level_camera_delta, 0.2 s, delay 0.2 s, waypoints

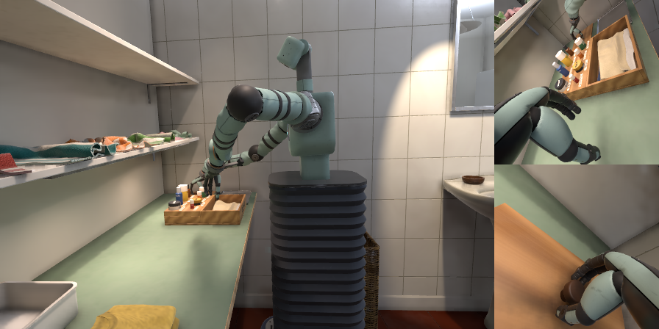R -312 407 1759, 0 100 0, -94 0 35, 40, tips 12 14 104, 18 66 105, 3 66 105. L -136 261 1114, 0 100 0, 56 0 -83, 52, tips 12 -7 105, 18 -72 106, 3 -72 106. Base. Camera 438, -1 14 99, 100 4 0

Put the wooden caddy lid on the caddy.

R500502500500500500493t500504500i500495500m500496500 L500500499500499500501t500500500i500500500m500501500 B500499500
